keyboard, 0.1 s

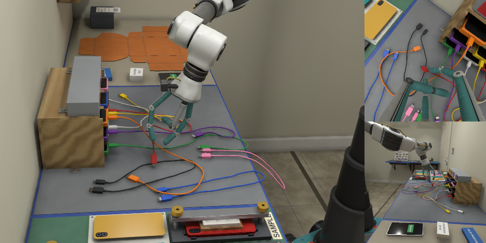R -23 669 1043, -37 93 -6, -15 0 99, 49, tips 0 53 155, 17 10 200, -17 10 200. Base. Camera 1596, 3 50 86, 100 -5 0

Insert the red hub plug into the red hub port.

> f3 s3 i2 q3 j2 x1
